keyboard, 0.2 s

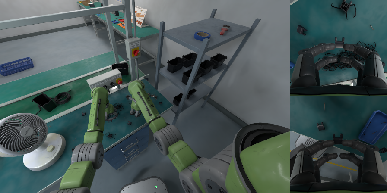R -47 691 452, 0 100 1, 50 -1 87, 16, tips 18 -17 131, 18 15 132, -18 10 129, -18 -11 130. L -249 717 426, 0 100 1, -98 0 -21, 16, tips 18 18 131, 18 -15 132, -18 -11 130, -18 11 130. Base. Head -14 49. Camera 1538, 0 75 66, 100 0 0

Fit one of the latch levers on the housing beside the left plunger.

R> d5 r11 s6 q15 x15 thumb 0 -1 0 ring 0 -1 0 L> d1 r15 s3 x15 index 0 -1 0
